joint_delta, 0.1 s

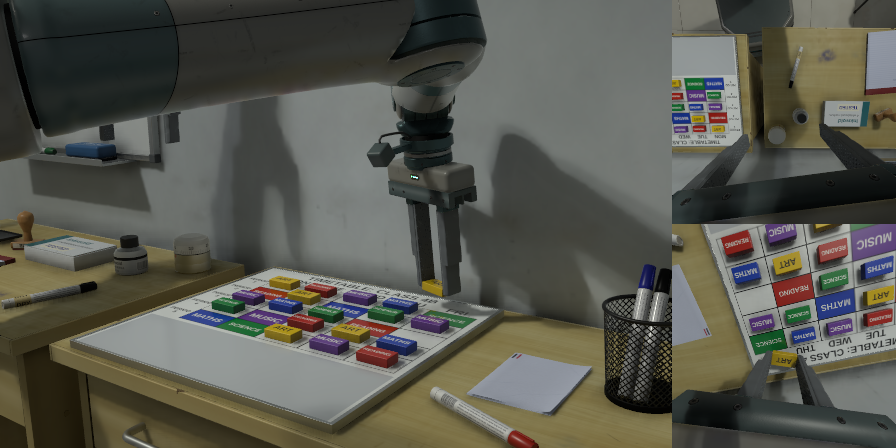R joints 101 43 -115 73 98 -72 58, 739 -403 803, 10 -5 -99, 49 87 0, 43. L joints 106 17 -94 65 103 -97 48, 724 107 993, 0 0 -100, 0 100 0, 128. Torso joints 575. Base. Camera -201 -762 1107, 86 47 -22, 48 -88 -3

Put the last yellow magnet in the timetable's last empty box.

R529587492656464507452497 L499501500503499502502500 T502 B500500500
